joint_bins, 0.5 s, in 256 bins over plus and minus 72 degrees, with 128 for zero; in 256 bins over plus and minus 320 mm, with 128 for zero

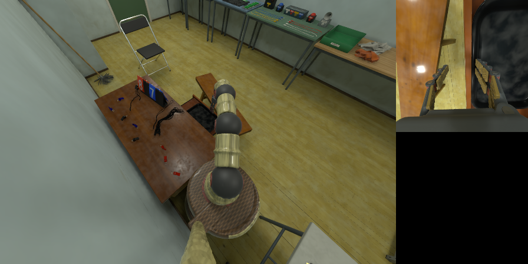R joints 43 71 17 42 0 49 -46, 600 -532 42, 0 1 -100, -5 100 1, 74. Torso joints 253. Base. Camera 32 142 1074, 39 -31 -86, -63 -78 0

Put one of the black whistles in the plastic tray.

118 101 139 152 128 120 122 80 128 128 128 128
